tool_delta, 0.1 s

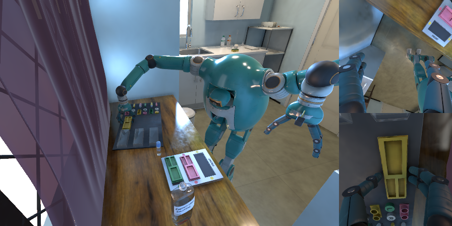R -316 660 966, 0 100 0, -100 0 -8, 57, tips 0 -38 145, 12 37 146, -12 36 146. L 411 386 430, 0 100 0, -68 0 73, 126, tips 0 75 145, 12 -74 147, -12 -74 147. Base. Camera 689, -1 53 85, 100 2 0

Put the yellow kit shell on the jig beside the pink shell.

R500500501500500500490t500504500i500496500m500496500 L500500500
